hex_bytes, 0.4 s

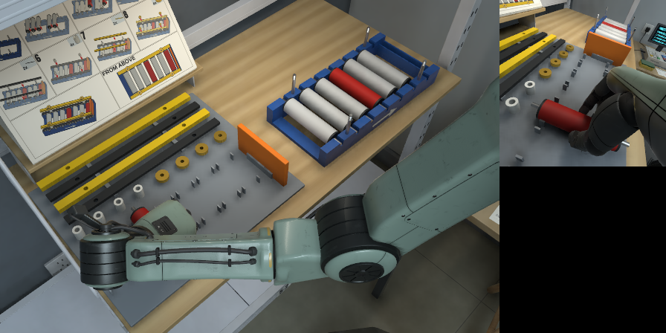R -181 817 456, -24 94 25, 73 1 68, 18, tips 20 29 149, 20 80 150, 8 53 86, -13 48 77. Base. Camera 855, -1 80 61, 100 1 0

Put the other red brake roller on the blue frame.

86A8136D6801827802F8E8058267F38057E17F68028027C18008077CF800800800
